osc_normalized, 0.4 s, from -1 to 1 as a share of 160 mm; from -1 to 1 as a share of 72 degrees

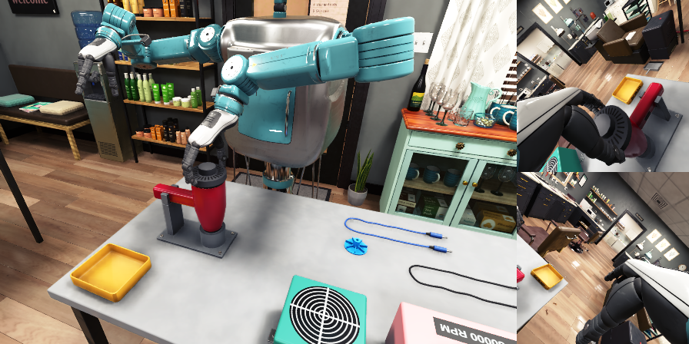R 457 -310 347, 25 7 -97, 93 25 26, 72, tips 15 -12 123, 16 105 124, 6 44 74. L 454 40 214, 0 0 -100, -99 13 0, 79, tips 15 -1 125, 24 -94 126, 6 -94 125. Base. Camera 873 420 518, -75 -44 -48, -51 86 1

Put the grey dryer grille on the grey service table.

[0.000, 0.000, 0.000, 0.000, 0.000, 0.000, -0.49, 0.000, 0.000, 0.000, 0.000, 0.000, 0.000, 0.000, 0.000, 0.000, 0.006, 0.004, 0.002, 0.003, 0.001, 0.633, -0.33, 0.000, 0.000, 0.000, 0.000, 0.000, 0.000, 0.000, 0.000, 0.000, 0.000, 0.000, 0.000]
